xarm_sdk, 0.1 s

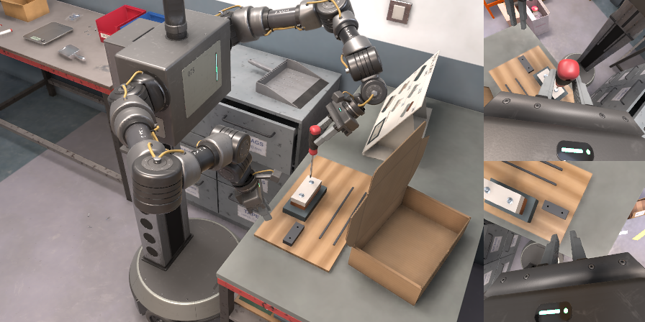R 462 -225 148, 37 22 -90, 53 -85 1, 22. L 504 23 257, -56 -43 -70, -62 78 1, 32. Base. Camera 813 -1037 1114, -35 66 -66, 88 47 0
right.set_servo_cartesian([462.0, -224.7, 148.2, 179.6, -25.3, 32.2])
right.set_gripper_position(171)
left.set_servo_cartesian([503.7, 23.2, 257.5, 179.0, -45.3, -140.8])
left.set_gripper_position(248)
base.move(0.0, 0.0, 0.0)

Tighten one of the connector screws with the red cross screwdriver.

right.set_servo_cartesian([462.3, -223.7, 147.9, 179.6, -25.3, 32.3])
left.set_servo_cartesian([503.3, 23.2, 258.9, 179.8, -45.5, -130.9])
left.set_gripper_position(152)
base.move(0.1, 0.0, 0.0)
